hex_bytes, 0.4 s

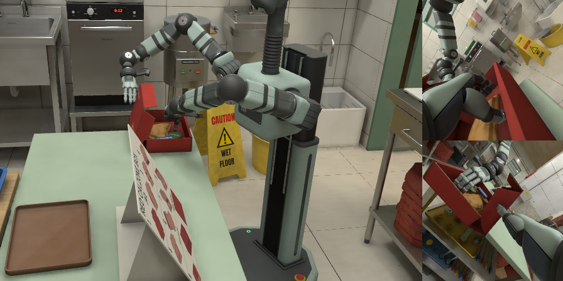R -281 751 1835, 4 96 -28, 17 -28 -94, 24, tips 47 87 63, 17 119 83, 4 129 86, -15 122 82. L -108 788 1741, -8 95 31, 25 32 -91, 54, tips 14 -7 105, 18 -74 105, 3 -74 105, -10 -74 102. Base. Camera 1674, 2 44 90, 100 -5 0

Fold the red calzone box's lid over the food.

7297FC87678F7FF7F8AC580080080082181C7C98008008008008008008048027FE8008008003CF7EA812803800800800800800800800800800800800800
